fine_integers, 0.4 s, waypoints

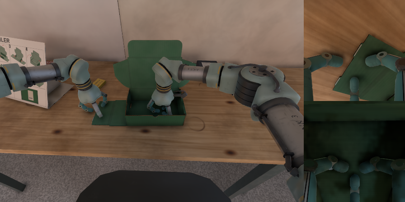R 559 -28 -4, 1 0 -100, -88 47 -1, 21, tips 0 -20 127, 16 9 126, -14 9 127. L 555 273 2, 0 -10 -99, 89 -46 5, 47, tips 0 31 133, 27 -16 132, -28 -16 132. Base. Head 2 45. Camera 104 4 522, 71 2 -70, 3 -100 0
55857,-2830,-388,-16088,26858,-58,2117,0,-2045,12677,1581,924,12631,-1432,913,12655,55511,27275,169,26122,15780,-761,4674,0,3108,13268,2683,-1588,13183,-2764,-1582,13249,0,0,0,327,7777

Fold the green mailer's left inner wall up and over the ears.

55516,-2807,-1639,-16218,26915,2,2689,0,-2276,13145,1837,1046,13096,-1877,1069,13118,55903,26053,-58,26112,15770,-814,4719,0,3130,13291,2743,-1604,13332,-2662,-1580,13250,2,-5,-3,315,7774
